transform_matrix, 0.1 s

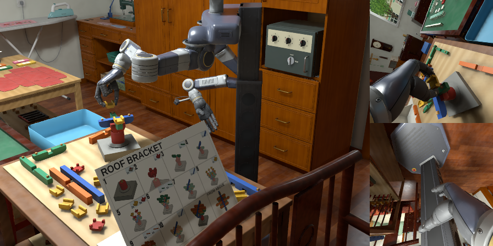R 85 -82 763, -42 90 -13, -31 -27 -91, 96, tips 15 -12 123, 21 106 124, 4 106 125, -13 107 122, -28 104 102. L 441 306 1003, -15 31 -94, -86 -52 -3, 31, tips 14 -23 125, 24 -68 126, 6 -69 125, -10 -42 56, -22 -42 51. Base. Camera -141 1844 1606, 16 -90 -40, -99 -16 -3
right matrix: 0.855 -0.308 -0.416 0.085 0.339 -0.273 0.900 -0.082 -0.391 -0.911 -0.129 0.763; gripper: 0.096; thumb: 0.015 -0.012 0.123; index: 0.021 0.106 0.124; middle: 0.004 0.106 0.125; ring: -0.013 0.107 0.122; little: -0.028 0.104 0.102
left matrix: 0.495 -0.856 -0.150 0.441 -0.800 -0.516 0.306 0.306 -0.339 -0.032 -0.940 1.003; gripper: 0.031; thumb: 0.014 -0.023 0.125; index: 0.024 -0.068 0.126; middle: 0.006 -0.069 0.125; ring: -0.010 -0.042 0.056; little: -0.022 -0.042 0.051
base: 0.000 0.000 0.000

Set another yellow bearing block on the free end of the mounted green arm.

right matrix: 0.855 -0.308 -0.416 0.085 0.339 -0.274 0.900 -0.082 -0.391 -0.911 -0.130 0.763
left matrix: 0.485 -0.860 -0.156 0.431 -0.805 -0.509 0.305 0.305 -0.342 -0.023 -0.939 1.002; gripper: 0.016; thumb: 0.016 -0.038 0.121; index: 0.023 -0.060 0.124; middle: 0.006 -0.064 0.124; ring: -0.010 -0.043 0.056; little: -0.022 -0.042 0.052
